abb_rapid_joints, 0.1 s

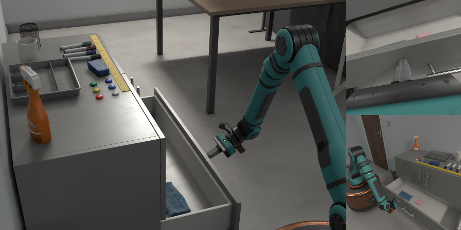R joints -43 44 112 76 63 27, 443 629 127, -60 62 -50, 72 70 0, 0. Camera -1091 66 1276, 78 37 -50, 43 -90 1
MoveAbsJ [-43.5,44.2,111.9,76.2,62.9,26.7], vmax, fine, tool0;
g_MoveTo 0.0;

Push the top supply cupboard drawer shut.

MoveAbsJ [-46.3,44.4,111.5,78.1,62.1,27.3], vmax, fine, tool0;
